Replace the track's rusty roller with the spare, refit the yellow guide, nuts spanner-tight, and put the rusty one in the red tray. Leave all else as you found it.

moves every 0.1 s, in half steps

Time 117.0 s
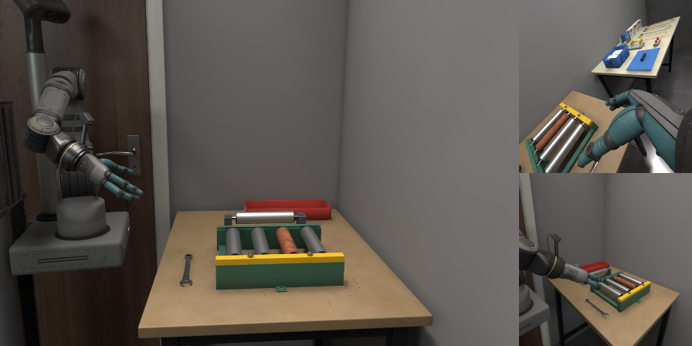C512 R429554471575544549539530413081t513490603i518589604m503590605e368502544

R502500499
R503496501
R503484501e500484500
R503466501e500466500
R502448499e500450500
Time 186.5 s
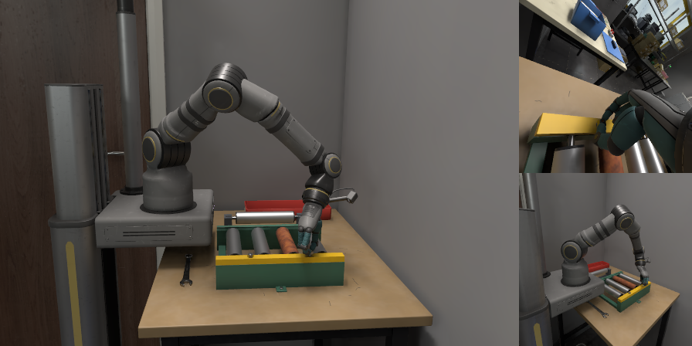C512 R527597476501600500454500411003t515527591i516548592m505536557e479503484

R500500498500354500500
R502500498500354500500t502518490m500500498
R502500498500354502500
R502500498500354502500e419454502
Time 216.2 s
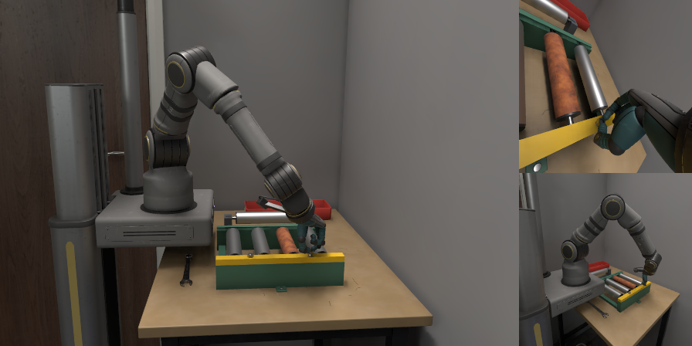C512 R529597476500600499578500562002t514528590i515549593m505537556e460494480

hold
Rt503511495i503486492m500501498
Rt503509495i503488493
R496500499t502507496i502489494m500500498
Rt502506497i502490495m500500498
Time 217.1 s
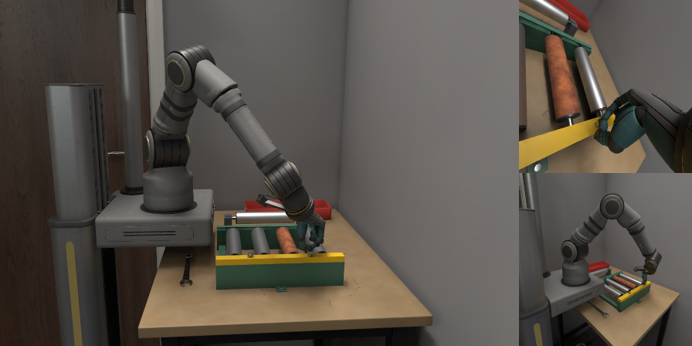C512 R528596476500600499578500563000t515532588i516544590m506537553e460493481

R498484453t500501500i501493497
R502490436t500501500
R503500426t499499502i499501502m500499510
R501514426t499503502i500500502
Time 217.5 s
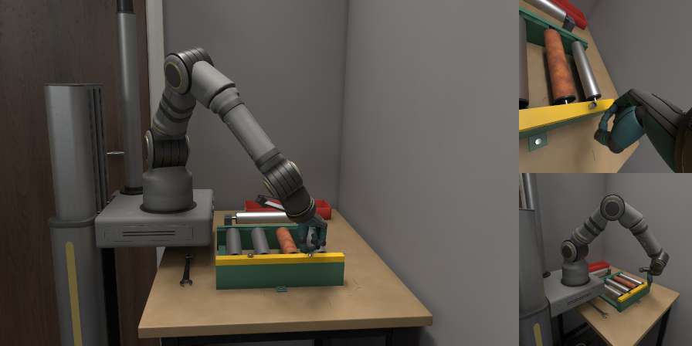C512 R528594466500600499578500562000t515532590i516543591m506536557e460494479

R501532442
R501532464t500505500
Rt500501499i500498499
Rt501502498i501496498m500500498
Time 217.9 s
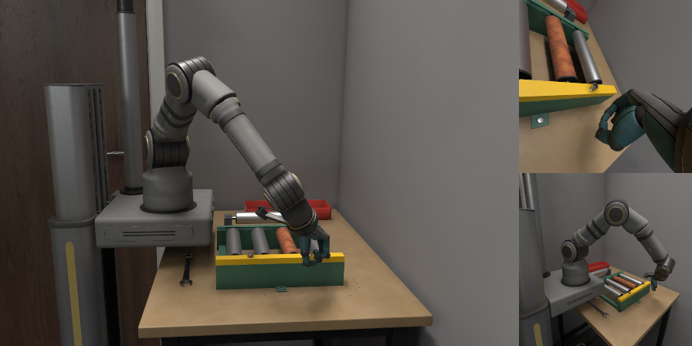C512 R528598460500600500578500562000t514534591i516543592m506536562e461499474

Rm500500497
hold
R500496500t500502499i500498498
R500484500t500498500i499503499
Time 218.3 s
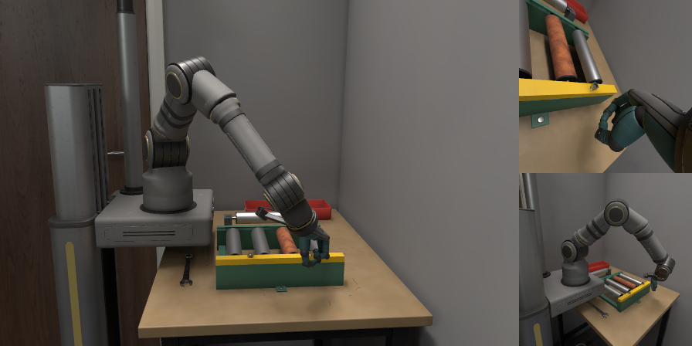C512 R528598460500600499578500562000t515533590i517542591m506536560e461499474

R501472504502500500500t499491500i498511500m500500502
R500466516t499488501i498515500m500500503
R500470528500506500500t500489501m500500502
R500480532500524500500i499507500
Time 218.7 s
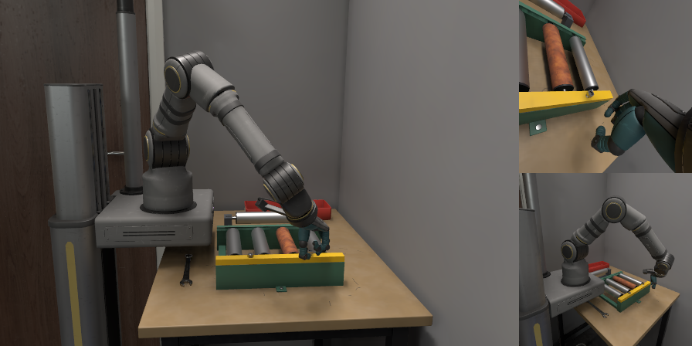C512 R528594462500600500579500561012t514522591i515557591m506536562e460496477

R500490530500550500500t500497499
R503498527500584500500t500499499
R501500524500606500500
R499502520500610500500
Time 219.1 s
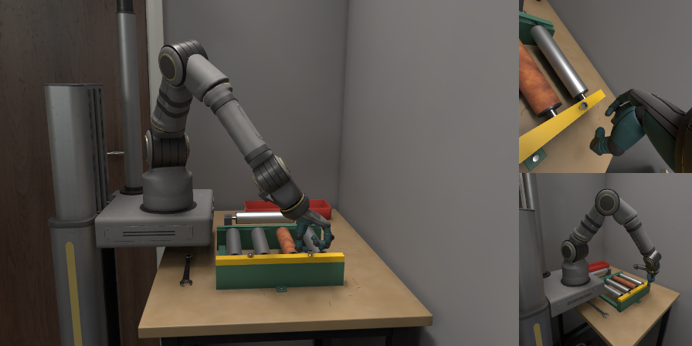C512 R529593467501600500598499521014t514521590i514558591m506536562e456490483

R496506518500602502500
R492508515501596504500e439516458
R494504517502606502500e449530443
R496498516500618500500e482530453
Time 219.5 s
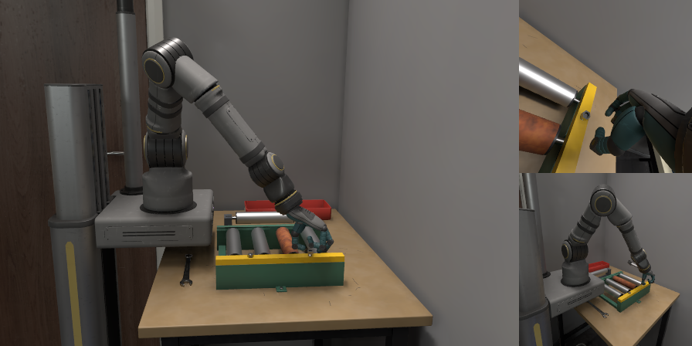C512 R527595470499600501594502465014t514521590i514558591m506536562e449490480

R502492516496630498500e527524477
R504494517496634498500e563522494
R502498518498636500500e587528501
R502500518498636500500e596536504
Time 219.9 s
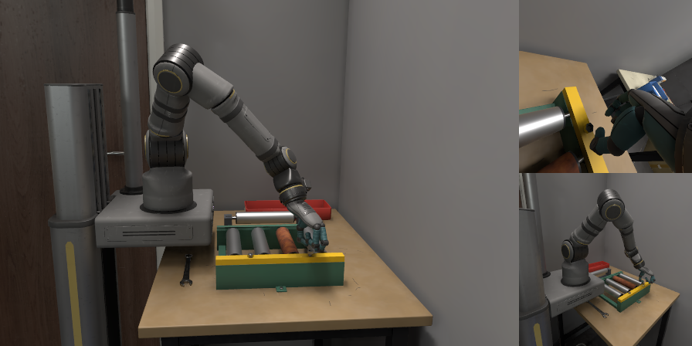C512 R528594472501600501546501411014t514521590i514558591m506536562e455494477

R500502518498636502500e600546507
R500502518498636502500e596552508
R498502516498636504500e590556509
R498500512500636502500e580558508
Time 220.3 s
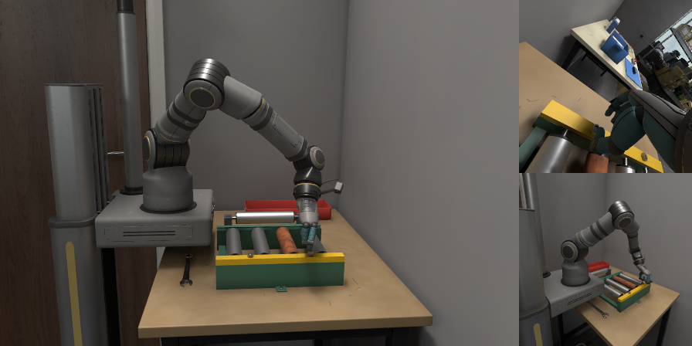C512 R527594475501600500473501404014t514521590i514558591m506536562e469502477

R499500510500636502500e568560505
R499500508500630502500e554558503
R501500508500612502500e540550501
R501500506500586502500
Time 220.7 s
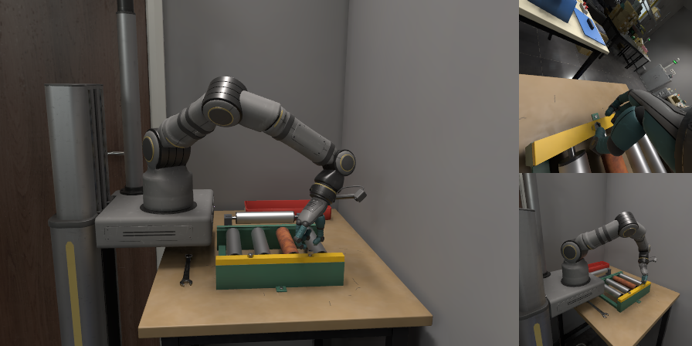C512 R527594476500600500418500443014t514521590i514558591m506536562e479511478

R501500504500554502500
R500500502
hold
hold
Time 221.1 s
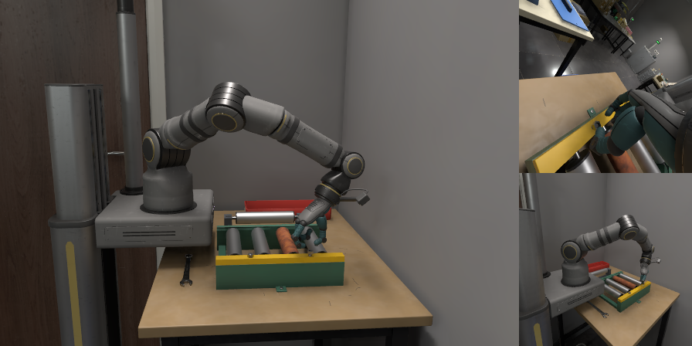C512 R527594477499600500409500458014t514521590i514558591m506536562e481514478

hold
R500500500500478498500
R500500498500452498500
R498500498500412500500
R498500498500382500500
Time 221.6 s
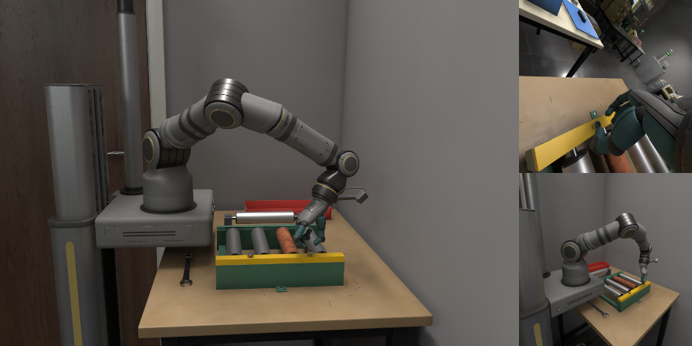C512 R527594476500600500420500441014t514521590i514558591m506536562e479511478

R499500496500362500500e446442497
R500500498500354500500
R500500498500350500500
R502500500498350500500e412442495
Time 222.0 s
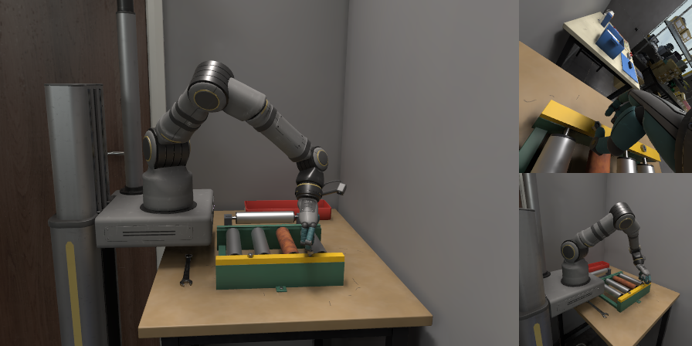C512 R527594476500600500474500403014t514521590i514558591m506536562e470501478

R500500500498350500500
R502502500500350500500e402458494
R502502500500350502500
R502502502500350502500e414480493
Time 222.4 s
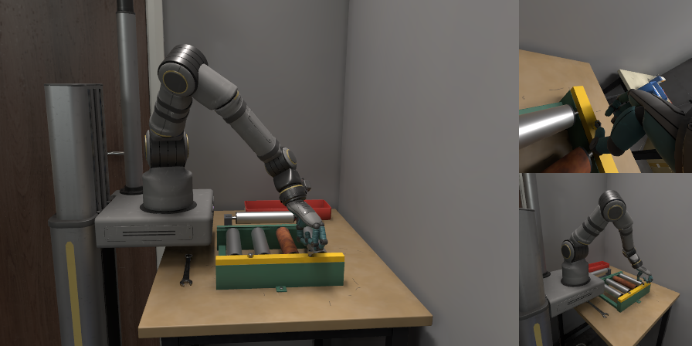C512 R528595475500600500562500422014t514521590i514558591m506536562e455494477

R502502502500350500500
R502502500500358500500
R502504498500396498500
R502506496
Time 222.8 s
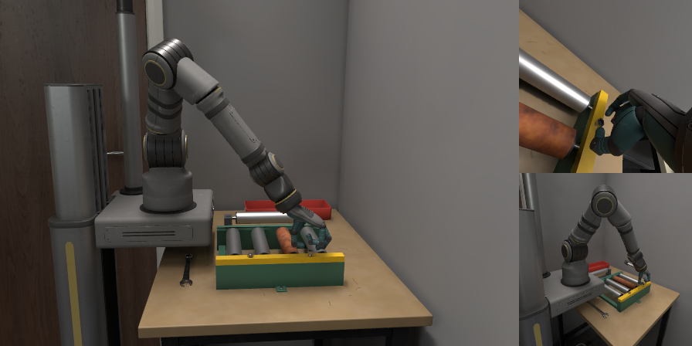C512 R528596476499600499598501481014t514521590i514558591m506536562e449491480

R502510498502476498500
R502512498
R502510498
R502508498t500502500i500497500
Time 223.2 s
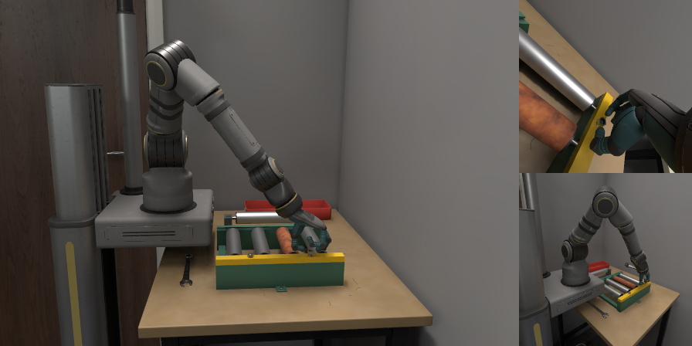C512 R528597476500600500600500498014t514521590i514558591m506536562e450492478

Rt500505500i500495500
hold
Ri500495500
Ri500495500
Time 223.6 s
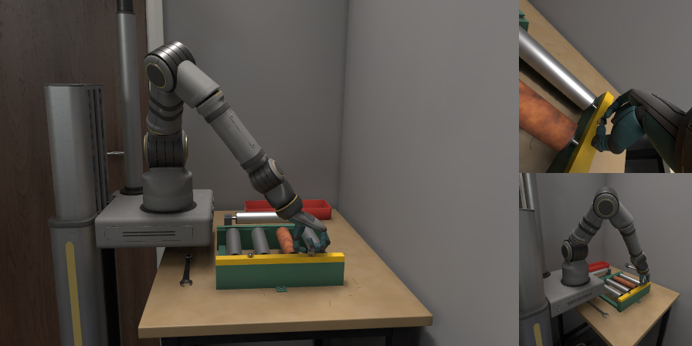C512 R528598476500600500600500498007t514525590i515553591m506536562e450492477

Rt500502500i500495500
Rt500502500i500495500
Rt500503500i500501500
hold
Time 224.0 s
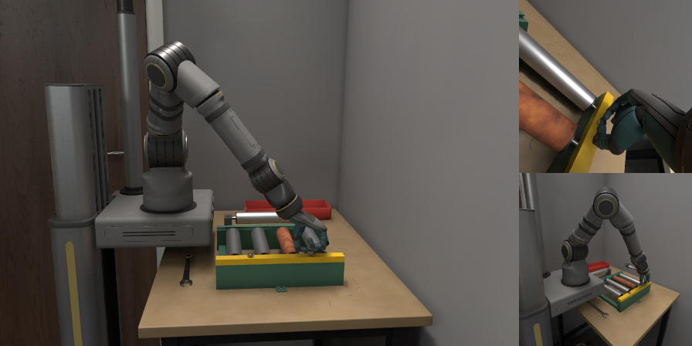C512 R528598476500600500600500498003t514527590i515550592m506536562e450492477

Rt501501499i501496498
Rt501504497i502491496m500500498
Rt501507496i502489494m500500497
Ri502490495
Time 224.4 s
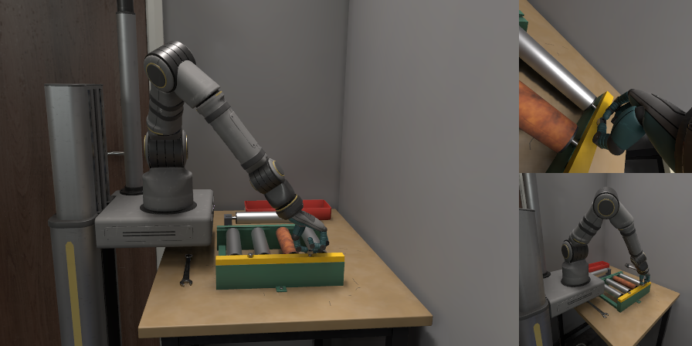C512 R528598476500600500600500498002t515528590i516549592m506536560e450492477

Rm500500497
Rm500500497
Rt501508497i500490495
Rm500500497
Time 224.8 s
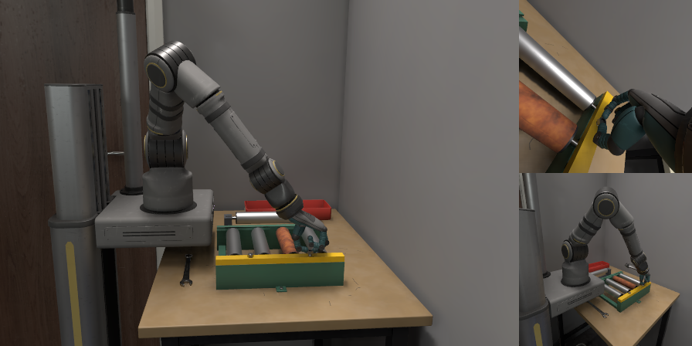C512 R528598476500600500600500498002t514528590i517549592m506536557e450492477

hold
hold
R500500500500490500500t501507497i502491495m500501498
R500500500500480500500t501506497
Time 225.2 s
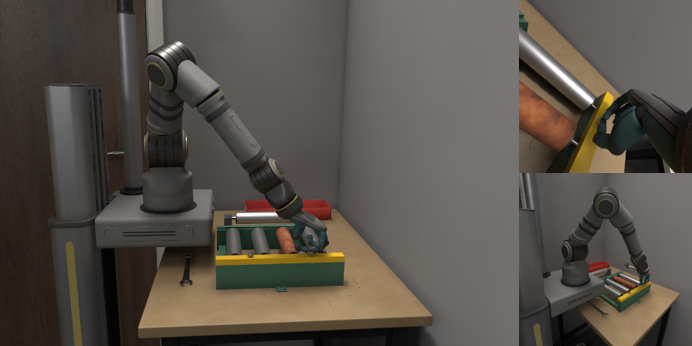C512 R528598476500600500600500499002t515528590i515549592m506537555e450492478

R500500502500470500500i502492496
R500498502500462500500m500501499
R500498502500458500500t501505498i501492496
R500496502500456500500
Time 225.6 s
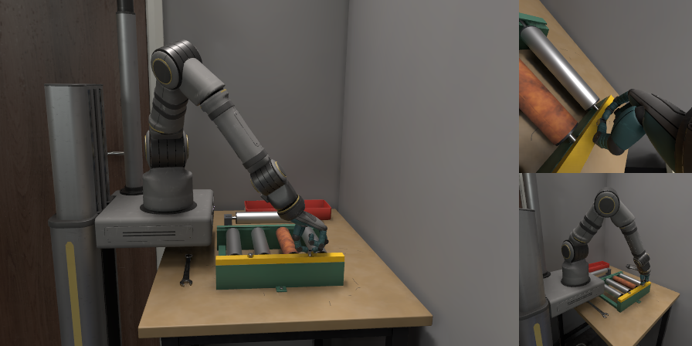C512 R528597476500600500599500517003t515528590i516549592m506538553e453491480

R500496500500458500500
R500496500500464500500
R498496500500476500500
R498494500t500505498i501493496
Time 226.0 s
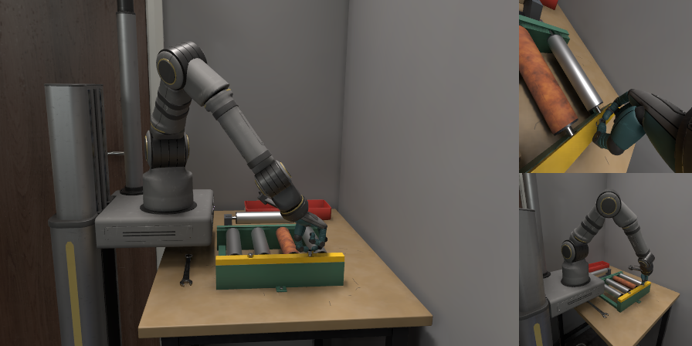C512 R528597476500600500593500537003t515528590i516549592m506538553e456492480

R498494500
R500492500
hold
hold
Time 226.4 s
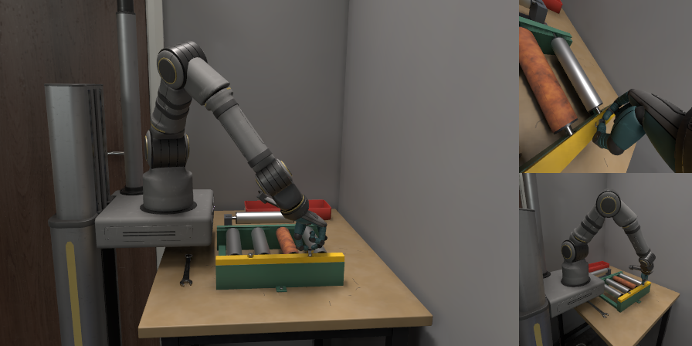C512 R528596476500600500592500539003t515528590i515549592m506538553e456491481

hold
hold
R500494500
R501490496
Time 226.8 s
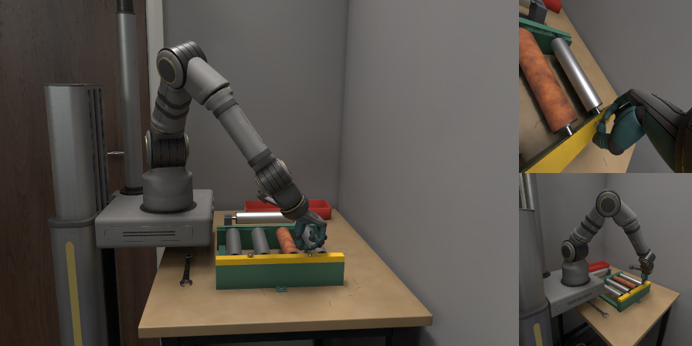C512 R528596476500600500592500538003t515527591i515548592m506538553e456491481

R500488482
R503488464
R505490442
R507496428
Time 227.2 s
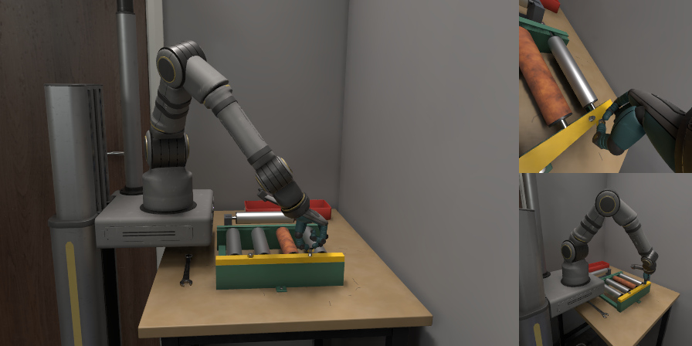C512 R528594472500600500592500539004t515527591i515548592m506538553e456491481

R507510428
R504526436
R504550456
R503570476
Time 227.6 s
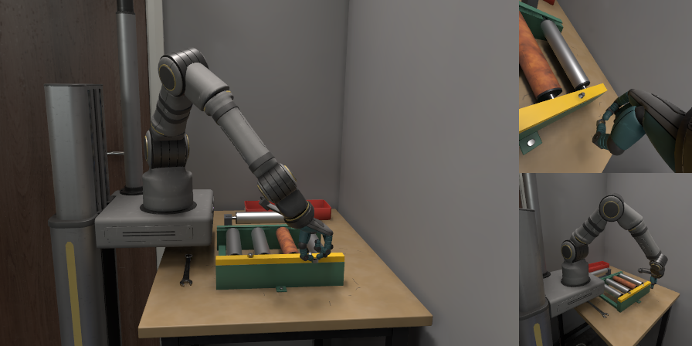C512 R529597461500600500592500539004t515527591i515548592m506538553e457496476

R501584490e519554458
R500590498
R500580500
R500568502
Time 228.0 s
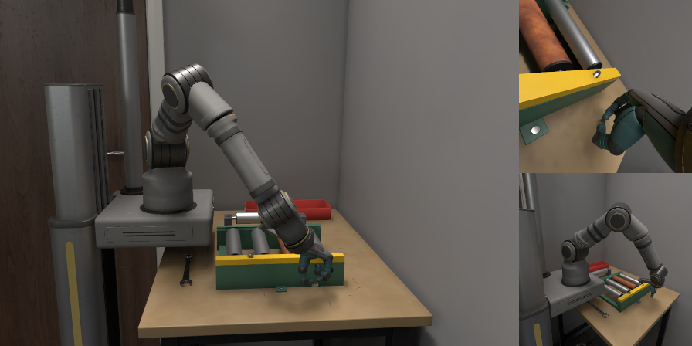C512 R529611460500600500592500539004t515527591i515548592m506538553e460505469

R500546500
R502528500t500504498i501495498
R502514500500498500500t500502499i500498499
Rt500499500i500501500
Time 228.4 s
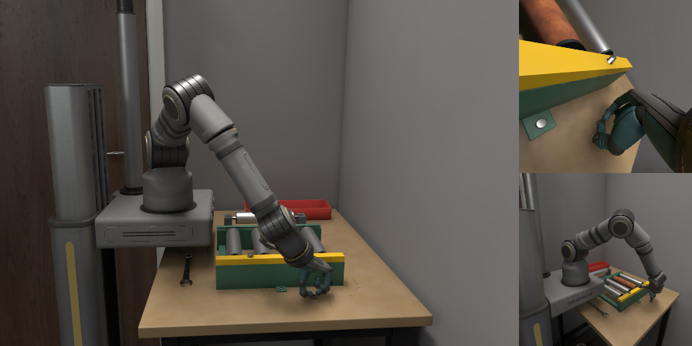C512 R529617460500600500592500539004t515527591i515548592m506538553e461509467

R500502502500496500500t500499500i500502500
Rt500498500i500503500
R500500500500496500500t500497500i500503500
Rt500494501i499507500m500500501
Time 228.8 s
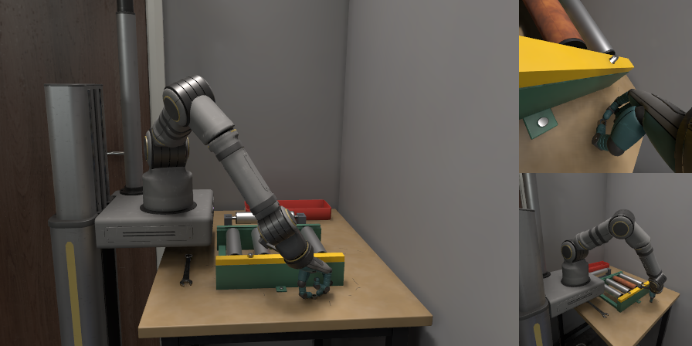C512 R529617460500600500592500540007t515525591i515551592m506538553e461510466

Ri499507500m500499504
Rt500497500m500500505
Rm500500505
Rm500500505
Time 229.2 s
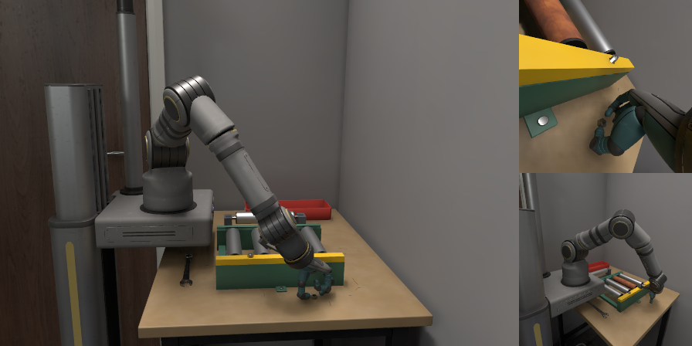C512 R529617460500600500591500541014t515521591i514557592m506538557e461510466

hold
Rm500499503
R502494500i500501500
R502482500
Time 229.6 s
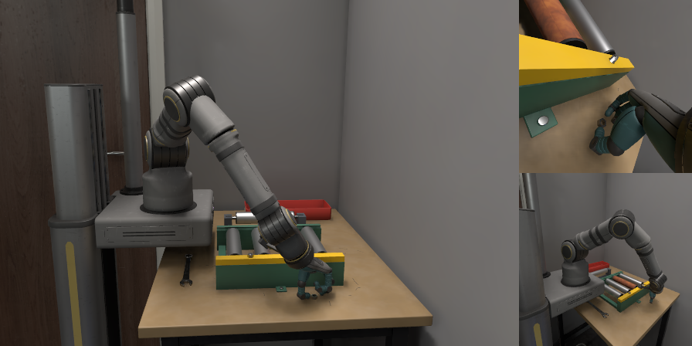C512 R529617460500600500591500541014t515521591i514558592m506537562e461510467

R502460500
R500436502
R500412502
R500396502
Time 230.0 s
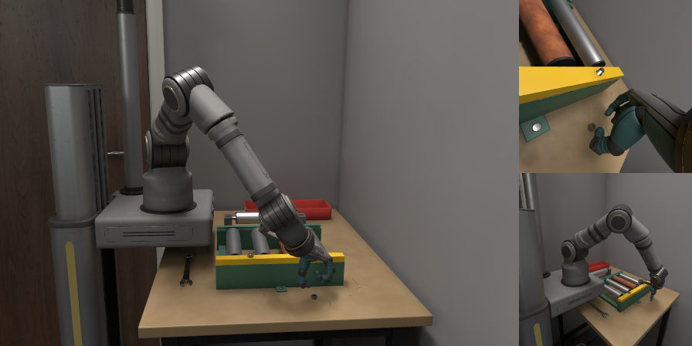C512 R529609460500600500591500541014t515521591i514558592m506537562e460504470

R499398508
R499414520
R498440530500510500500
R500466532500532500500
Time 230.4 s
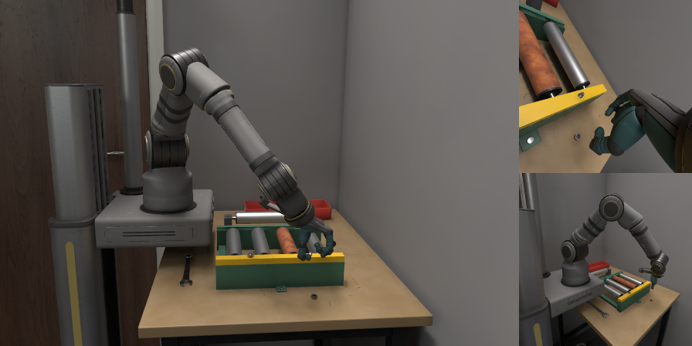C512 R529594462500600500592500540014t515521591i514558592m506537562e457494478

R500486528500566500500
R501496524500600500500
R497502524500624500500
R493504523500638502500
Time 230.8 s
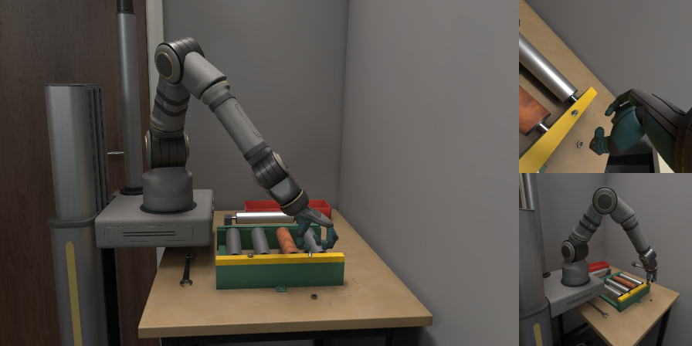C512 R530592467501600500600499496014t515521591i514558592m506537562e453489484

R489502523502644502500e485508478
R493500521500646502500e524514487
R496498520498646500500e557520495
R497500522498646502500e581530500
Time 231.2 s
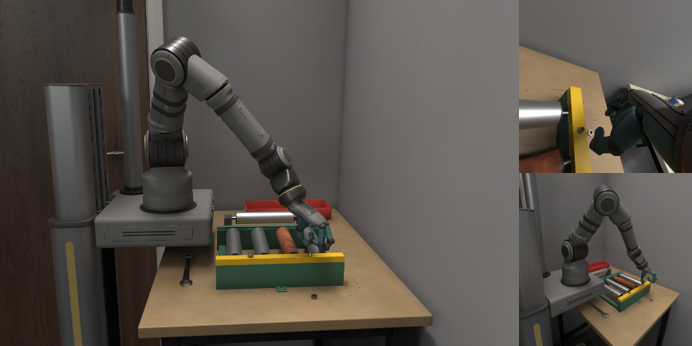C512 R529593470500600501574501433014t515521591i514558592m506537562e454490481

R497500522498644502500e593540500
R497502522498644502500e597552500
R497502522498646502500e595560500
R497502522498646502500
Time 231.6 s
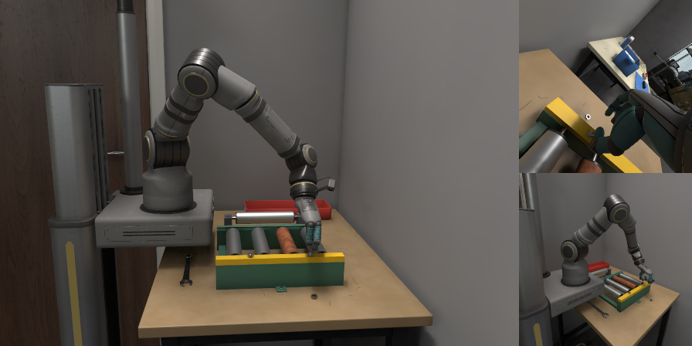C512 R528593473501600501493501400014t515521591i514558592m506537562e468497481

R497502520500646502500
R498502518500646502500
R498500514500644502500
R498500512500644502500
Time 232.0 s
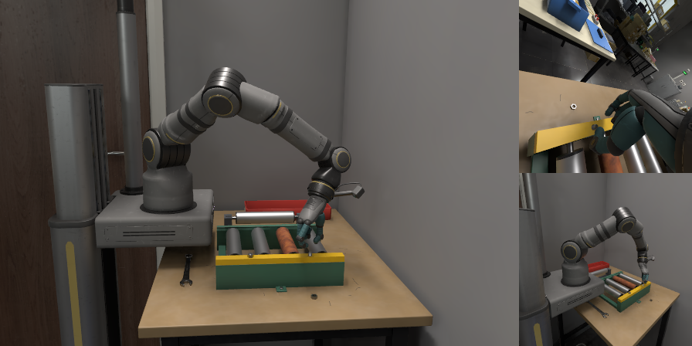C512 R528593476501600500423501436014t515521591i514558592m506537562e479507482

R499500508500644502500
R499500508500646502500e511552473
R501500508500634500500
R501500506500612500500
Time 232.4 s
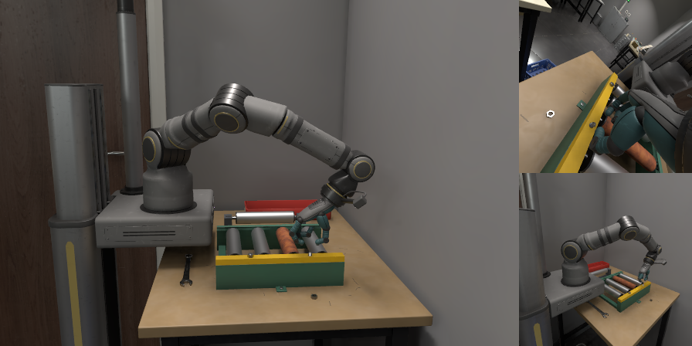C512 R528593478500600500401500510014t515521591i514558592m506537562e483515479

R499500504502578500500
R499500504502546500500
R500500502
R500500500500506500500
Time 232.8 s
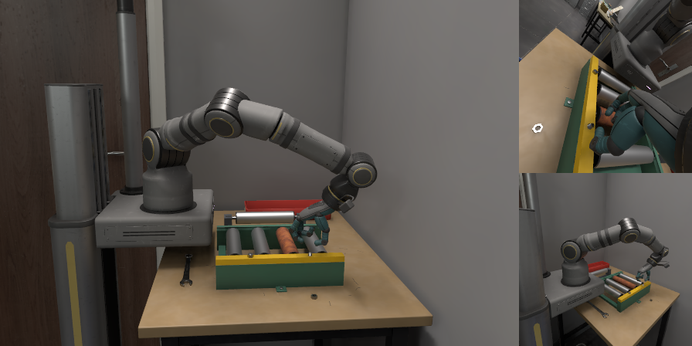C512 R528593479500600500410500543014t515521591i514558592m506537562e481517476

hold
hold
B496500500
B485499500
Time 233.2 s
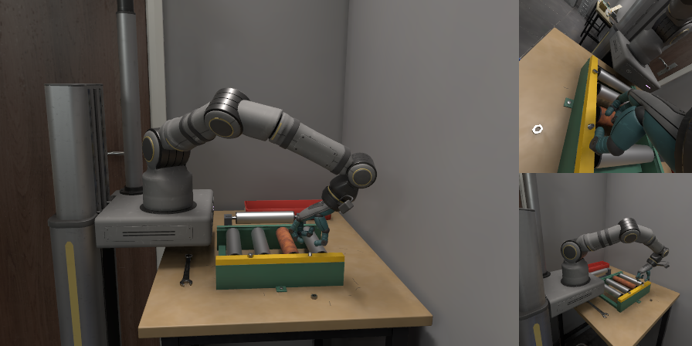C512 R527593478500600500410500544014t515521591i514558592m506537562e480517476

B469498501
R494496499 B454497501
B446497502
B444497502
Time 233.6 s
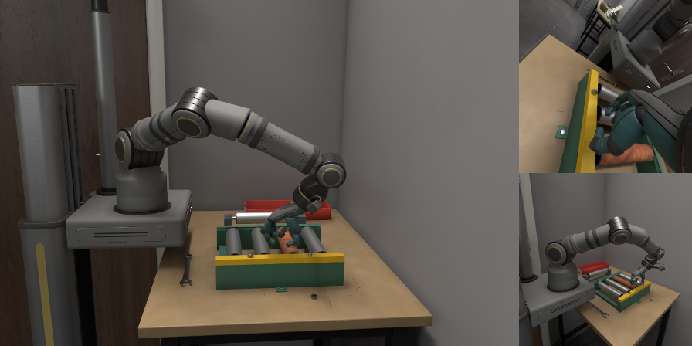C512 R508593476500600500410500543014t515521591i514558592m506537562e464516474

B448497501
B457498501
B472499501
B488500500
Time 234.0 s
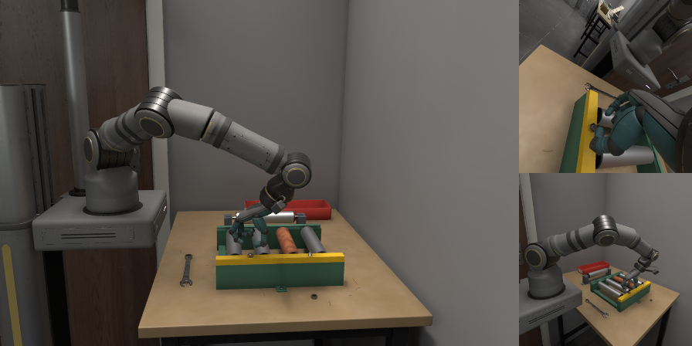C512 R492593475501600500410500543014t515521591i514558592m506537562e446517472

hold
hold
hold
hold
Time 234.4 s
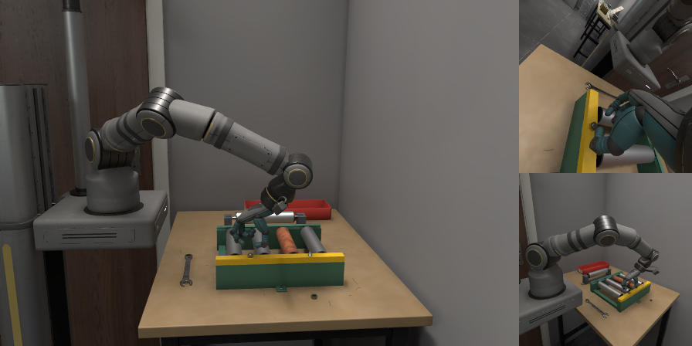C512 R493593475500600500410500543014t515521591i514558592m506537562e446517472

hold
hold
R500510498
R501522496500502500500
R501528496
